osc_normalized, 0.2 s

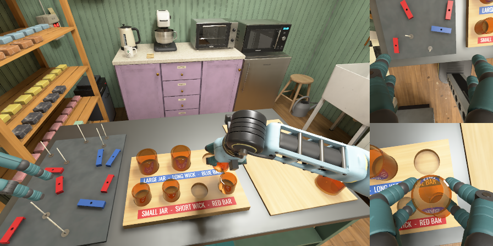R 478 -135 137, 46 -2 -89, -3 -100 0, 37, tips 19 -26 130, 19 27 130, -19 26 130, -19 -26 130. L 322 320 266, 21 0 -98, 0 -100 0, 112, tips 19 66 131, 19 -66 131, -19 -66 131, -19 66 131. Base. Camera 139 -3 548, 78 -3 -62, -4 -100 0

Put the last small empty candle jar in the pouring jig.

[-0.150, 0.233, -0.046, 0.001, 0.017, 0.067, 0.61, 0.000, 0.000, 0.000, 0.000, 0.000, 0.000, 0.000, 0.000, 0.000, 0.000, 0.000, 0.000, 0.000, 0.002, 0.000, 0.000, 0.000, 0.000, -1.00, 0.000, 0.000, 0.000, 0.000, 0.000, 0.000, 0.000, 0.000, 0.000, 0.000, 0.000, 0.000, 0.000, 0.000, 0.000]
